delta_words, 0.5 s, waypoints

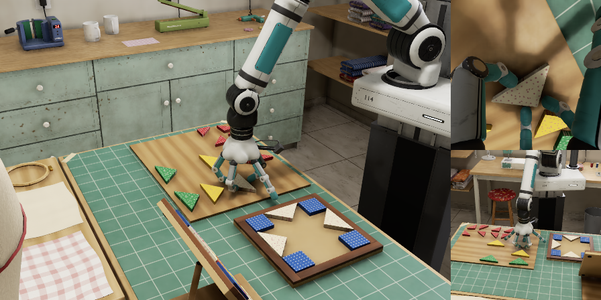R 46 712 1144, 0 100 0, -88 0 -48, 47, tips 0 -31 132, 113 -37 129, 19 26 133, -18 25 133, -106 -34 135. Base. Camera 727, 0 47 88, 100 -1 0

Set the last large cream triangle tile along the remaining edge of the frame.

R right 0 close 14t500505500i500500500m495493499r505492499l493498494 B500500500
